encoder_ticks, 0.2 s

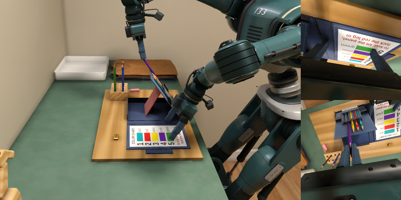R joints 112 8 -113 66 -53 89 -129, 497 -35 240, -20 0 -98, 0 100 0, 7. L joints 88 37 -123 126 36 -69 107, 403 135 31, 48 0 -87, 0 100 0, 109. Torso joints 376. Base. Camera 546 1025 545, -7 -91 -42, -100 6 3
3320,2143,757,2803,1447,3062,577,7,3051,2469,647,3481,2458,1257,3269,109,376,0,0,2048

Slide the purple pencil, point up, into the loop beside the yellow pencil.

3314,2155,753,2836,1439,3041,593,0,3045,2469,643,3472,2459,1266,3265,110,375,0,0,2048
